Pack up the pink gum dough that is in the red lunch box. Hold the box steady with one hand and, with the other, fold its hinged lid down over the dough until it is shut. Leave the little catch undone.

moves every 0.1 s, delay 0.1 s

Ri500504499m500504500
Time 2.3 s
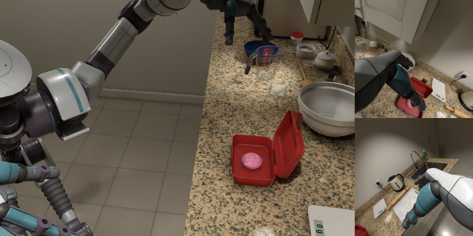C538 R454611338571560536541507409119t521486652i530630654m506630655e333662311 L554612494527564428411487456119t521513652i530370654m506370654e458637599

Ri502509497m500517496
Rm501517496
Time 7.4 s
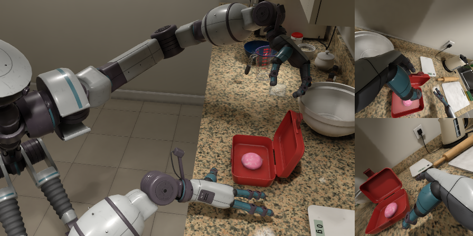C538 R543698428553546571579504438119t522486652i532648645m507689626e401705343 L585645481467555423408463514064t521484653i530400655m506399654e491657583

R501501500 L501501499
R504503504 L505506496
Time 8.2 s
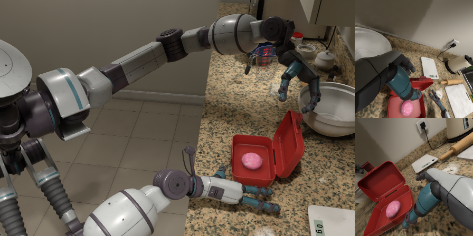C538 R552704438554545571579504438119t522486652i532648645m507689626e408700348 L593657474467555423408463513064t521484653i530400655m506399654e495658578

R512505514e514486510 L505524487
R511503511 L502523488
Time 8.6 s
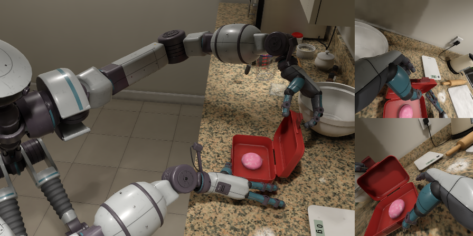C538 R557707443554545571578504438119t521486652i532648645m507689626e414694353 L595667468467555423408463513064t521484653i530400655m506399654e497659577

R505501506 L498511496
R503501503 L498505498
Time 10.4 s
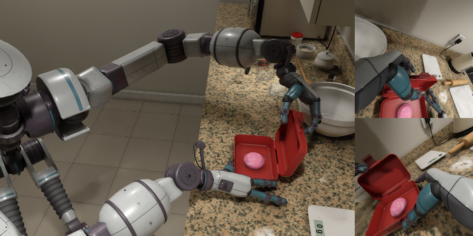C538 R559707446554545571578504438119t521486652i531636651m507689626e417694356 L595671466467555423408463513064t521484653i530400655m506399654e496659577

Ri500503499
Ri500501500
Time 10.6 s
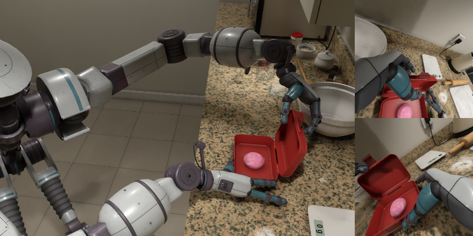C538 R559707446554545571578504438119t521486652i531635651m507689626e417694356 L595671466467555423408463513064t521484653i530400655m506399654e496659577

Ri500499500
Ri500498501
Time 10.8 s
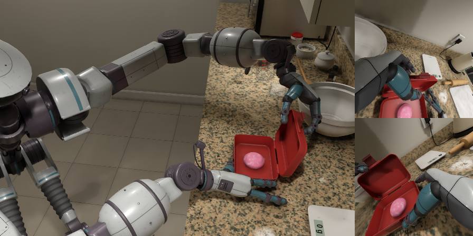C538 R559707446554545571578504438119t521486652i531637651m507689626e417694356 L595671466467555423408463513064t521484653i530400655m506399654e496659577

Ri500501499
hold
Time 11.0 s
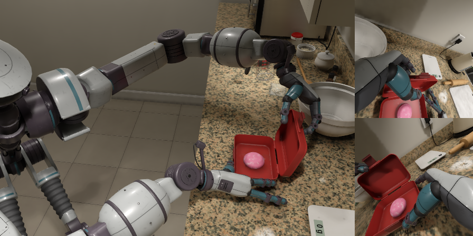C538 R559707446554545571578504438119t521486652i531633652m507689626e417694356 L595671466467555423408463513064t521484653i530400655m506399654e496659577

Ri499499500
Ri500503499
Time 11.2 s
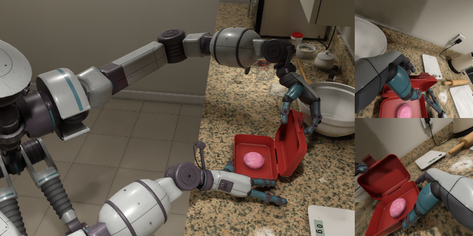C538 R559707446554545571578504438119t521486652i531633652m507689626e417694356 L595671466467555423408463513064t521484653i530400655m506399654e496659577

hold
hold
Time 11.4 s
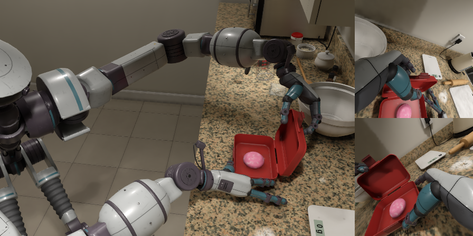C538 R559707446554545571578504438119t521486652i530631653m507689626e417694356 L595671466467555423408463513064t521484653i530400655m506399654e496659577

Ri500502499
hold
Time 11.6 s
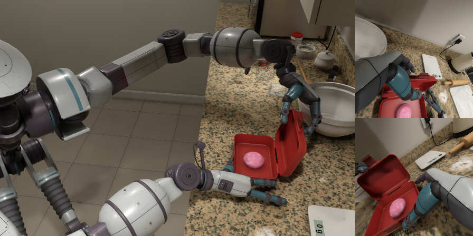C538 R559707446554545571578504438119t521486652i531635652m507689626e417694356 L595671466467555423408463513064t521484653i530400655m506399654e496659577

hold
hold
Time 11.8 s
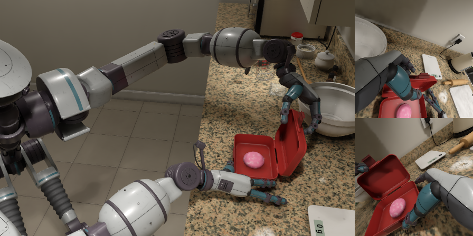C538 R559707446554545571578504438119t521486652i530635651m507689626e417694356 L595671466467555423408463513064t521484653i530400655m506399654e496659577

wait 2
Ri501506497
hold
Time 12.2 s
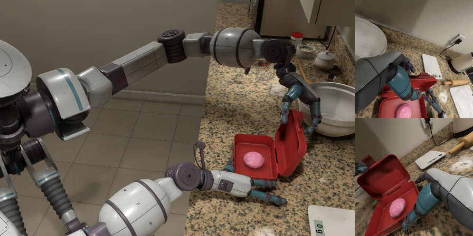C538 R559707446554545571578504438119t521486652i530635651m507689626e417694356 L595671466467555423408463513064t521484653i530400655m506399654e496659577

Ri501507497
Ri501507497
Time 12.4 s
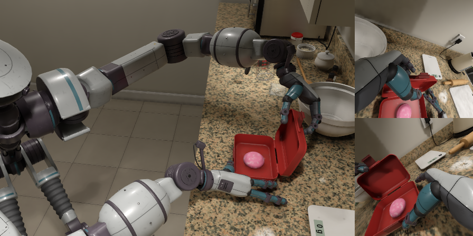C538 R559707446554545571578504438119t521486652i531640649m507689626e417694356 L595671466467555423408463513064t521484653i530400655m506399654e496659577

Ri501507496
Ri501503498
Ri500503498
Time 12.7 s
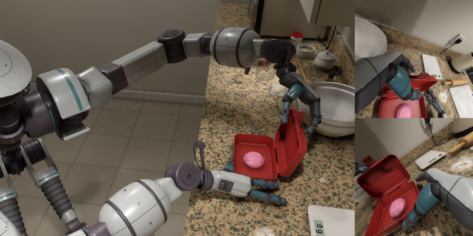C538 R559707446554545571578504438119t521486652i532646646m507689626e417694356 L595671466467555423408463513064t521484653i530400655m506399654e496659577

Ri500503498
Ri500503498
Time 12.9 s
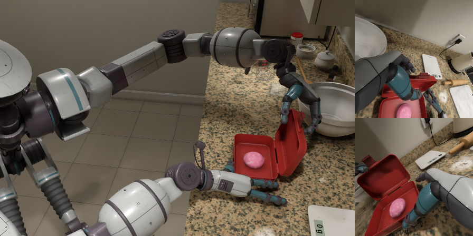C538 R559707446554545571578504438119t521486652i532644647m507689626e417694356 L595671466467555423408463513064t521484653i530400655m506399654e496659577

Ri500503498
Ri500503498
Ri500503498
hold
R500500501500498500500
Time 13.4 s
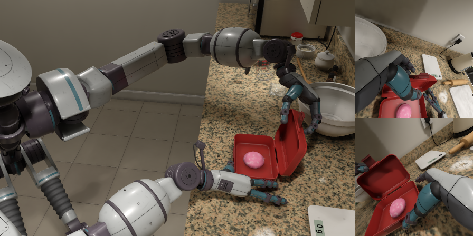C538 R559707446554545571578504438119t522486652i531641649m507689626e417694356 L595671466467555423408463513064t521484653i530400655m506399654e496659577

R501500501500496500500i501504498
R502500501500495500500
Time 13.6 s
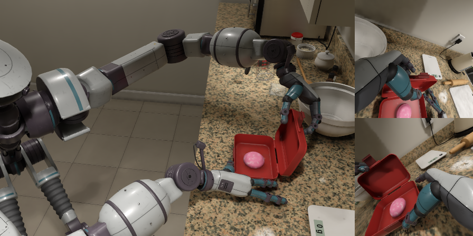C538 R559707446552545572579504439119t521486652i531640649m507689626e417694355 L595671466467555423408463513064t521484653i530400655m506399654e496659577

R502500501500495500500
hold
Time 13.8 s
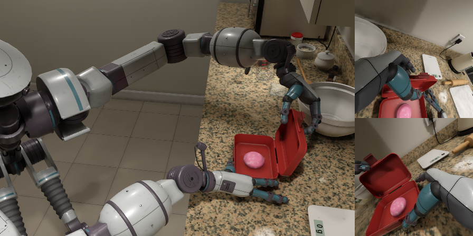C538 R559707447550545574582504442119t521486652i532642648m507689626e417692355 L595671466467555423408463513064t521484653i530400655m506399654e496659577

Ri500504498
R500500500500499500500
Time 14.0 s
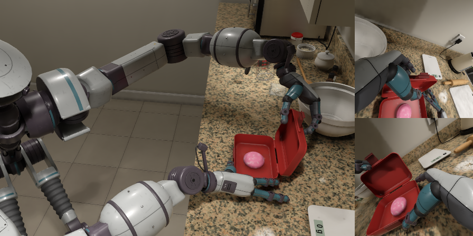C538 R559707447548545575583504444119t521486652i532642648m507689626e417691355 L595671466467555423408463513064t521484653i530400655m506399654e496659577

hold
Ri500503498
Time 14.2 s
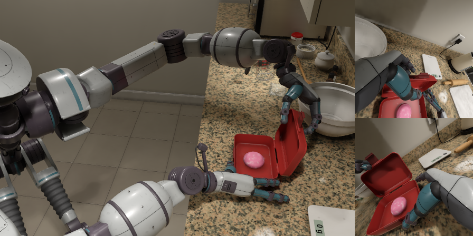C538 R559707447548545575583504444119t521486652i532645647m507689626e417691355 L595671466467555423408463513064t521484653i530400655m506399654e496659577

Ri499493503
Ri498492504
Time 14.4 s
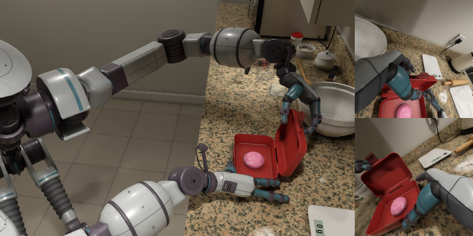C538 R559707447548545575583504445119t521486652i532645647m507689626e417691355 L595671466467555423408463513064t521484653i530400655m506399654e496659577

Ri499494503
hold
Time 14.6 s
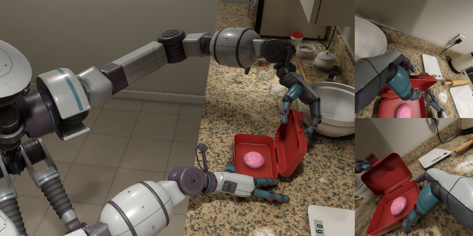C538 R559707447548545575583504445119t521486652i531637651m507689626e417691355 L595671466467555423408463513064t521484653i530400655m506399654e496659577

Ri500498501
hold
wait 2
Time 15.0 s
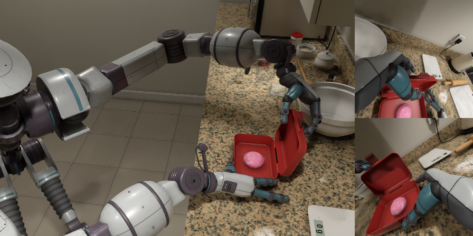C538 R559707447548545575583504445119t521486652i531636651m507689626e417691355 L595671466467555423408463513064t521484653i530400655m506399654e496659577

Ri500501500
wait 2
Ri500503499 L497498504
Ri500504498 L494496507
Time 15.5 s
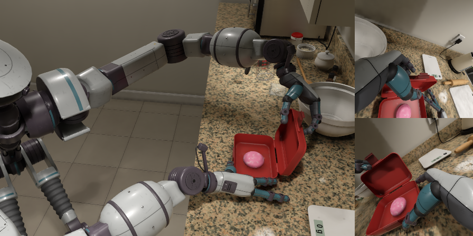C538 R559707447548545575583504445119t521486652i531635652m507689626e417691355 L595671466467555423408463513064t521484653i530400655m506399654e496659577

Ri500503499 L495497506500499500500
Ri500496501
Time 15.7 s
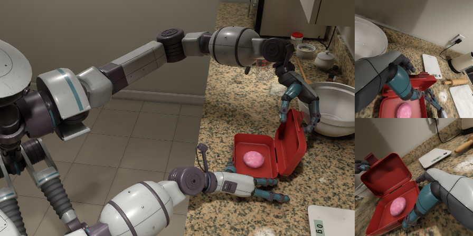C538 R559707447548545575583504445119t521486652i531637651m507689626e417691355 L593670468467555423408463513064t521484653i530400655m506399654e495658579

Ri500492503
Ri500492503
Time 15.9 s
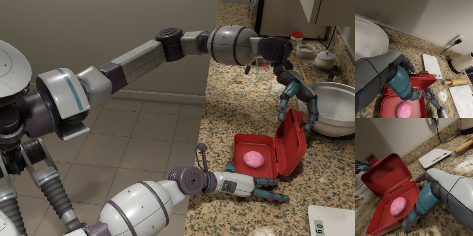C538 R559707447548545575583504445119t521486652i531637650m507689626e417691355 L593670468468555423408463512064t521484653i530400655m506399654e494658579

Ri500492502 L500500500
Ri499493502
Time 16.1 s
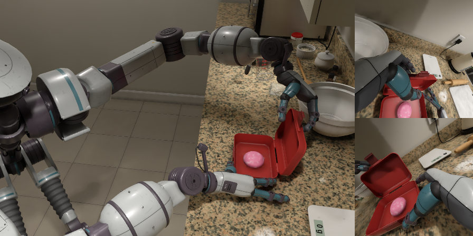C538 R559707447548545575583504444119t522486652i531632652m507689626e417691355 L593670468468555423408463512064t521484653i530400655m506399654e494658579

L499499501
R500500501t500502501i500497501
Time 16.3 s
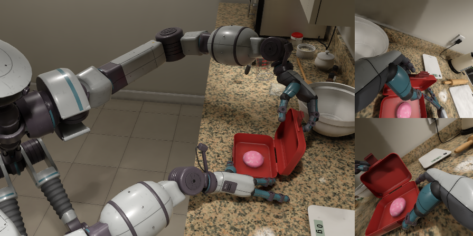C538 R559707447548545575583504444119t521485651i530629653m507689626e417691355 L593670468468555423408463512064t521484653i530400655m506399654e494658579

hold
hold
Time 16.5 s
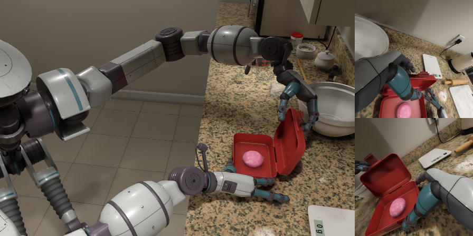C538 R559707447548545575583504444119t521485651i530628653m507689626e417691355 L593670468468555423408463512064t521484653i530400655m506399654e494658579

hold
L494498503
L487495505500500498500
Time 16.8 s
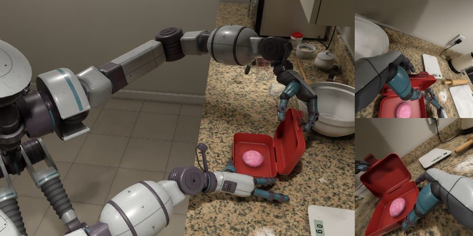C538 R559707447548545575583504445119t521485651i530628653m507689626e417691355 L593670468468555423408463512064t521484653i530400655m506399654e494658579

R499499501 L479492506499500496500e483496515
L472491505499500495500e479496518
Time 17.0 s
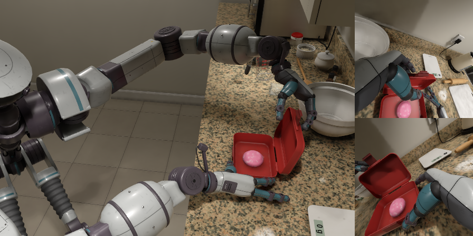C538 R559707447548545575583504445119t521485651i530628653m507689626e417691355 L590669469469555423407464512065t521484653i530400655m506399654e492657581

L465492505499500494500
L461494506499501493500
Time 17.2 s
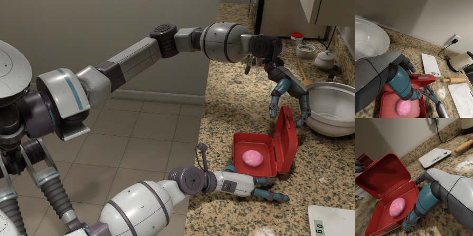C538 R559707447548545575583504445119t521485651i530628653m507689626e417691355 L585667470471556422406468512065t521484653i530400655m506399654e487656585

L466499506498504490500
R500500499 L475504505497507486500
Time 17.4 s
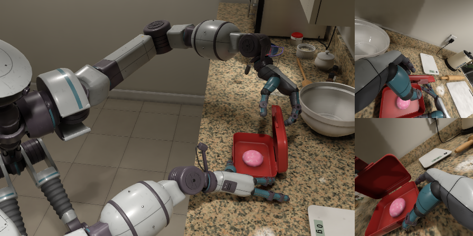C538 R559707447548545575583504445119t521485652i530628653m507689626e417691355 L577666471474557422404473512065t521484653i530400655m506399654e480654591

L484506503496508484500
L487506502497508484500
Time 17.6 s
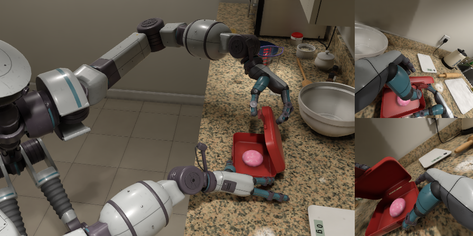C538 R559707447548545575583504445119t521486652i530628653m507689626e417691355 L571667472476558422403483517065t521484653i530400655m506399654e474655595

L488504499497509483500
L487504497498509483500
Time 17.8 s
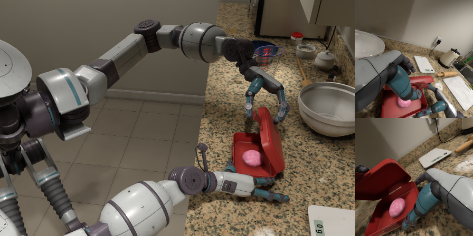C538 R559707447548545575583504445119t521486652i530628654m507689626e417691355 L568668473479559422403496523065t521484653i530400655m506399654e470658597

R500500500 L486505495498508483500
L485506495499508483500
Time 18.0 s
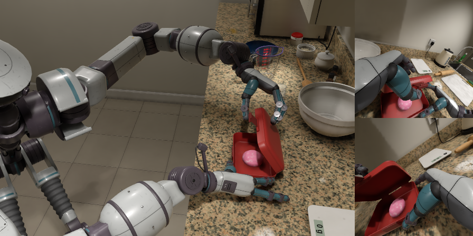C538 R559707447548545575583504445119t521486652i530628654m507689626e417691355 L566669472482561423405509529065t521485653i530400655m506399654e468661599

L483508496499508483500
L482511498500508484500
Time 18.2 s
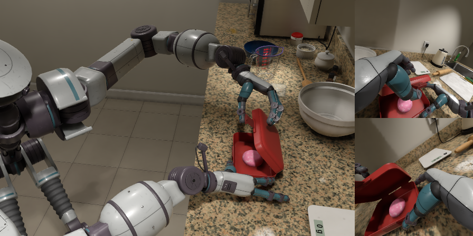C538 R559707447548545575583504445119t521486652i530628654m507689626e417691355 L563670471486562423409521534065t521485653i530400655m506399654e466665600

L482513499501508484500
L482514499501508483500
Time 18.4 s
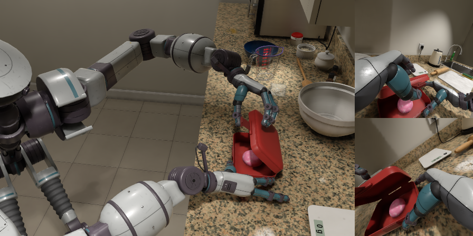C538 R559707447548545575583504445119t521486652i530628654m507689626e417691355 L559672471489564424414532539065t521485653i530400655m506399654e464670602

L483516499501508482500
L484517499501507483500
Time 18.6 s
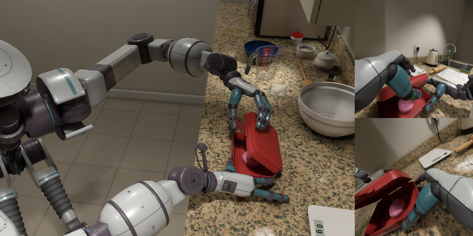C538 R559707447548545575583504445119t521486652i530627654m507689626e417691355 L555676471493566425421543544065t521485653i530400655m506399654e461675603

L485517499502507483500
L486518499503507483500e491534499
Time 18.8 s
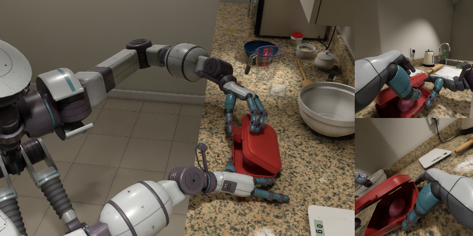C538 R559707447548545575583504445119t521486652i530627654m507689626e417691355 L552679470498567426430552548065t521485653i530400655m506399654e459682603

L487519498503507483500
L489520498503506483500
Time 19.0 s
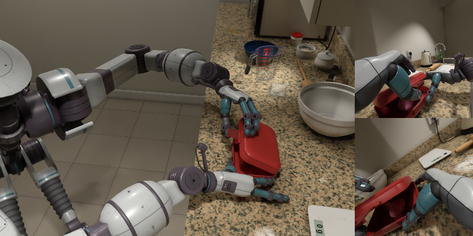C538 R559707447548545575583504445119t521486652i530627654m507689626e417691355 L549683470504568427440560553065t521485653i530400655m506399654e457689603

L490519499503505484500
L492517499503504486500
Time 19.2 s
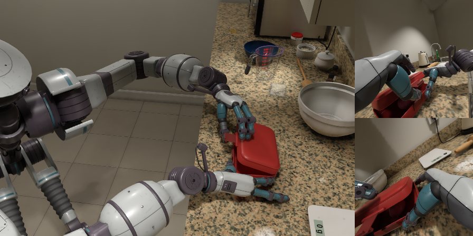C538 R559707447548545575583504445119t521486652i530627654m507689626e417691355 L547687470509569428450566557065t521485653i530400655m506399654e455696603

L494513499503504489500
L496510499502503492500e497506499
